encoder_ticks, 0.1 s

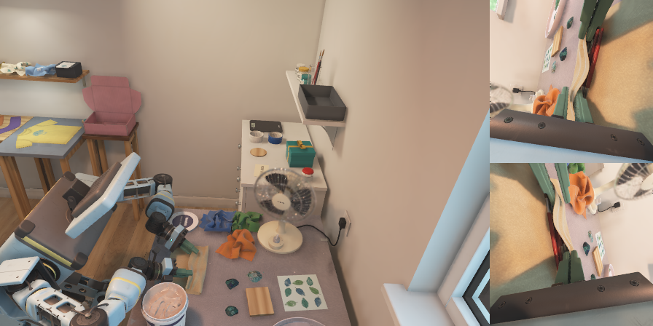R joints 146 35 -110 127 -157 63 15, 600 -51 40, 84 35 -42, 44 1 90, 2. L joints 121 40 -83 127 -157 69 -6, 604 63 39, 84 -36 -41, -44 0 -90, 13. Torso joints 164. Base. Camera 786 -988 1129, 0 86 -52, 100 3 6
3709,2447,802,3498,261,2764,2223,2,3429,2498,1101,3499,256,2833,1977,13,164,0,0,2048

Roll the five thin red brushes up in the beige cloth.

3709,2447,802,3498,261,2764,2223,4,3429,2498,1101,3498,256,2833,1977,11,164,0,0,2048
